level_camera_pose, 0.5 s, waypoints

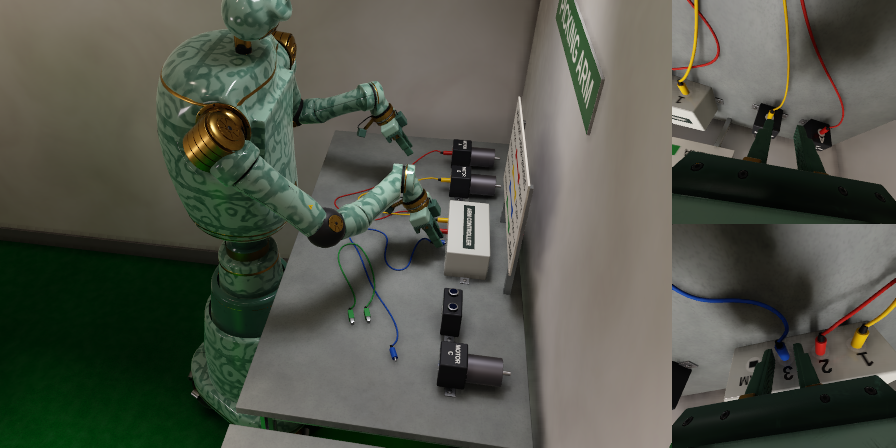R 263 1081 1309, 49 86 -10, 18 1 98, 27. L 207 995 1637, 57 82 -3, 4 1 100, 30. Base. Camera 1932, -1 62 79, 100 1 0
R566770577549586490518501598027 L552749659557582497504501600030 B500500500

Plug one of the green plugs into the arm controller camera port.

R558760573546588493524496597027
